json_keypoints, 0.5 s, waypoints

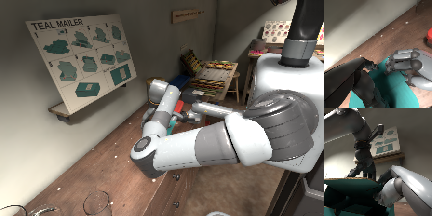R 511 -120 91, 43 82 -37, 67 -1 74, 2, tips 16 37 123, 24 53 123, 6 58 123, -14 61 121. L 500 -75 103, -39 -3 -92, -91 -10 40, 96, tips 17 16 121, 29 -106 123, 6 -117 123, -18 -107 121. Base. Camera 155 559 626, 39 -78 -49, -90 -43 -4
{"right": {"points": [459.7, -219.2, 135.5, 503.6, -120.3, 82.5, 518.6, -120.6, 99.1], "thumb": [16.3, 36.7, 122.6], "index": [24.1, 53.3, 122.6], "middle": [5.6, 57.6, 123.4], "ring": [-13.8, 61.3, 121.4]}, "left": {"points": [547.1, -70.8, 213.0, 446.8, -80.9, 125.8, 552.7, -68.9, 79.9], "thumb": [17.5, 16.4, 120.6], "index": [29.0, -105.6, 123.3], "middle": [5.6, -117.5, 123.0], "ring": [-18.0, -106.9, 121.2]}, "base": [0.0, 0.0, 0.000]}

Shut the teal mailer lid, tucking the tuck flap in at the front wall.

{"right": {"points": [462.8, -218.1, 139.4, 508.0, -119.1, 87.8, 521.6, -119.6, 102.8], "thumb": [26.0, 67.3, 107.6], "index": [24.1, 51.5, 122.1], "middle": [5.6, 51.4, 120.5], "ring": [-12.9, 53.6, 117.5]}, "left": {"points": [523.5, -72.3, 199.0, 436.1, -79.8, 99.2, 545.4, -68.1, 68.0], "thumb": [16.5, 9.7, 122.6], "index": [28.8, -106.4, 123.2], "middle": [5.6, -106.7, 125.5], "ring": [-17.5, -106.7, 121.3]}, "base": [0.1, 0.0, 0.000]}
